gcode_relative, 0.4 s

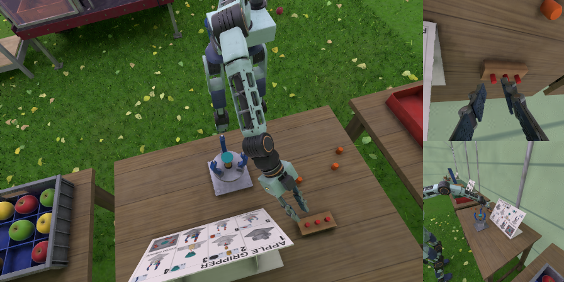R 835 -33 941, 58 33 -74, -49 87 0, 32. Base. Camera 958 -258 1725, -51 2 -86, 23 96 -12

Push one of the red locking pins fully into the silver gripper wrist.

G91 G1 X23.6 Y12.7 Z-29.1 A0.0 B0.0 C0.0 S26.5
